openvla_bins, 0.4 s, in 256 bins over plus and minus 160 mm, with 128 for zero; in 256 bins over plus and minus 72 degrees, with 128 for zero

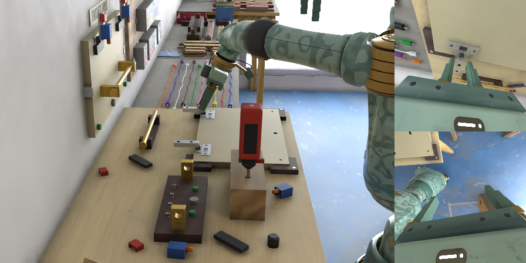R 339 -356 1687, 0 93 37, -10 -37 92, 110. L 18 -80 1613, -41 83 37, -6 38 -92, 28. Base. Camera 593, 0 -92 -38

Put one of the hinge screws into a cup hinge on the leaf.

128 128 128 128 128 128 255 122 111 80 134 116 117 65 128 128 128
